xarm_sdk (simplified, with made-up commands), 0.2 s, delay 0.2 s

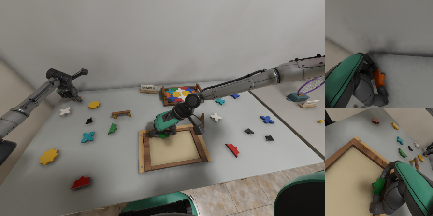R 380 -65 12, 0 0 -100, -1 100 0, 26, tips 16 19 107, 16 75 108, 6 45 63, -10 42 56, -22 42 51. L 699 403 3, 1 -1 -100, -72 -70 0, 25, tips 16 -19 107, 16 -75 108, 6 -43 74, -10 -40 66, -21 -39 60. Base. Head -9 39. Camera 148 -13 454, 67 -12 -74, -16 -99 2
right.set_servo_cartesian([379.6, -64.7, 12.2, 179.9, 0.2, -179.5])
right.set_gripper_position(231)
right.move_thumb(16.3, 18.7, 106.8)
right.move_index(16.3, 74.9, 107.7)
right.move_middle(6.3, 44.7, 62.9)
right.move_ring(-10.3, 41.6, 56.2)
right.move_little(-22.0, 41.5, 50.7)
left.set_servo_cartesian([699.2, 403.3, 2.6, -179.7, -0.9, -45.8])
left.set_gripper_position(224)
left.move_thumb(16.3, -18.7, 106.8)
left.move_index(16.4, -74.6, 108.0)
left.move_middle(6.2, -43.4, 74.1)
left.move_ring(-9.9, -40.0, 66.4)
left.move_little(-21.2, -39.1, 60.0)
base.move(0.0, 0.0, 0.0)
head.move(-9.0, 39.1)

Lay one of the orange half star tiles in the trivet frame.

right.set_servo_cartesian([379.2, -65.5, 23.5, 179.9, 0.2, -179.5])
right.set_gripper_position(286)
right.move_thumb(15.3, 15.2, 109.4)
right.move_index(15.3, 79.6, 109.1)
right.move_middle(6.3, 44.2, 66.8)
right.move_ring(-10.3, 40.6, 58.2)
right.move_little(-21.4, 41.1, 51.5)
left.set_servo_cartesian([698.9, 402.5, 39.6, -179.8, -0.9, -45.8])
left.set_gripper_position(81)
left.move_thumb(17.2, -27.8, 104.6)
left.move_index(18.0, -65.2, 104.9)
left.move_middle(6.2, -43.5, 69.3)
left.move_ring(-9.9, -39.9, 61.6)
left.move_little(-20.3, -39.6, 55.8)
base.move(-0.1, -0.1, 0.0)
